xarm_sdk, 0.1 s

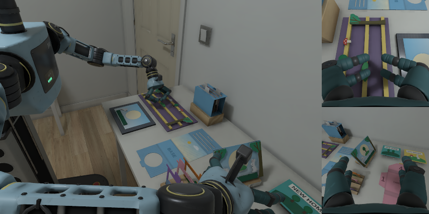R 580 -504 223, 73 45 -51, 52 -85 0, 112, tips 19 -66 131, 19 66 131, -19 66 131, -19 -66 131. L 546 108 33, 16 -64 -75, -97 -25 1, 20, tips 19 18 109, 19 -18 109, -19 -18 109, -19 18 109. Base. Camera 363 -705 565, 19 81 -56, 98 -21 3
right.set_servo_cartesian([580.2, -504.3, 223.1, -179.9, -59.2, 31.2])
right.set_gripper_position(850)
right.move_thumb(18.6, -65.9, 131.1)
right.move_index(18.6, 65.7, 131.2)
right.move_middle(-18.6, 65.7, 131.2)
right.move_ring(-18.6, -65.7, 131.2)
left.set_servo_cartesian([546.1, 107.8, 32.7, 179.5, -41.3, -75.3])
left.set_gripper_position(151)
left.move_thumb(18.6, 17.8, 109.1)
left.move_index(18.6, -18.2, 109.4)
left.move_middle(-18.6, -18.1, 109.0)
left.move_ring(-18.6, 18.1, 109.0)
base.move(0.0, 0.0, 0.0)

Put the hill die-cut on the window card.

right.set_servo_cartesian([580.0, -504.4, 223.1, -179.8, -59.3, 31.1])
left.set_servo_cartesian([571.7, 116.3, 23.2, 180.1, -41.4, -75.2])
left.set_gripper_position(152)
left.move_thumb(18.6, 18.4, 108.6)
left.move_index(18.6, -18.8, 109.3)
left.move_middle(-18.6, -18.4, 109.5)
left.move_ring(-18.6, 17.6, 109.3)
base.move(-0.1, 0.0, 0.0)
